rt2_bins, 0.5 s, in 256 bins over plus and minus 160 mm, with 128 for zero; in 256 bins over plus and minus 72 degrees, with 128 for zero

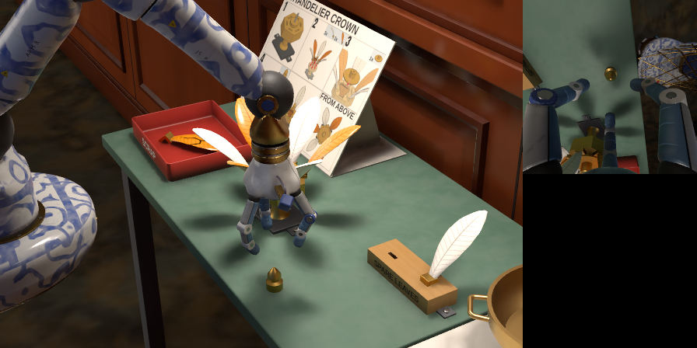R 457 -246 901, -1 0 -100, -74 68 0, 67, tips 0 -42 146, 36 21 147, -36 21 147. Base. Camera -54 -1323 1694, 36 79 -49, 90 -44 -4

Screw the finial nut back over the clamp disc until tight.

0 125 124 103 128 128 132 133 128 128 128 128 128 128 128 128 128 128 128 128
